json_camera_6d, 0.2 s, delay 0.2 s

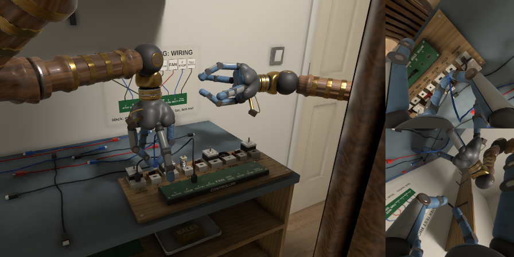R 38 -141 890, -99 5 -14, 0 -93 -37, 24, tips 0 -22 179, 146 0 158, 0 22 179, -144 0 159. L -110 91 790, 2 95 31, -89 16 -43, 4, tips 0 11 178, 116 0 177, 0 -12 178, -124 0 174. Base. Camera 451, 1 -93 -37
{"right": {"position": [0.038, -0.141, 0.890], "rotation": [0.151, 0.367, -0.918, 0.005, -0.929, -0.371], "gripper": 0.024, "thumb": [0.000, -0.022, 0.179], "index": [0.146, 0.000, 0.158], "middle": [0.000, 0.022, 0.179], "ring": [-0.144, 0.000, 0.159]}, "left": {"position": [-0.110, 0.091, 0.790], "rotation": [0.462, 0.261, -0.848, -0.887, 0.161, -0.433], "gripper": 0.004, "thumb": [0.000, 0.011, 0.178], "index": [0.116, 0.000, 0.177], "middle": [0.000, -0.012, 0.178], "ring": [-0.124, 0.000, 0.174]}, "base": [0.000, 0.000, 0.000]}

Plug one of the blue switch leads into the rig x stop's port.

{"right": {"position": [0.038, -0.141, 0.891], "rotation": [0.151, 0.367, -0.918, 0.005, -0.929, -0.371], "gripper": 0.024, "thumb": [0.000, -0.022, 0.179], "index": [0.146, 0.000, 0.157], "middle": [0.000, 0.022, 0.179], "ring": [-0.146, 0.000, 0.157]}, "left": {"position": [-0.111, 0.109, 0.799], "rotation": [0.461, 0.261, -0.848, -0.887, 0.161, -0.433], "gripper": 0.000, "thumb": [0.000, -0.019, 0.154], "index": [0.116, 0.000, 0.177], "middle": [0.000, 0.033, 0.139], "ring": [-0.130, 0.000, 0.170]}, "base": [0.000, 0.000, 0.000]}
